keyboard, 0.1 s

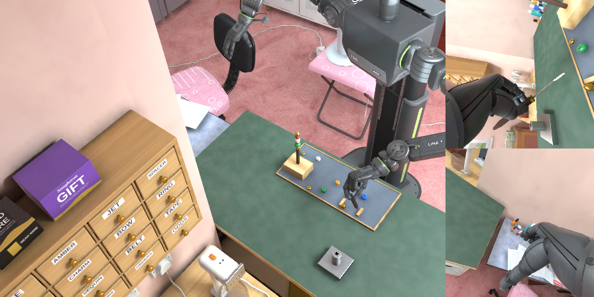R -90 1117 1450, 0 100 0, -84 0 -54, 81, tips 13 -10 103, 18 89 104, 3 90 105, -11 90 102, -24 88 86. L 247 1279 840, -32 76 -57, 95 27 -17, 4, tips 12 -31 104, 21 -47 106, 5 -48 105, -8 -35 47, -18 -35 43. Base. Camera 1433, -11 76 65, 99 14 0

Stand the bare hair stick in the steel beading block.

L> a3 r2 s5 q3 j3 x4
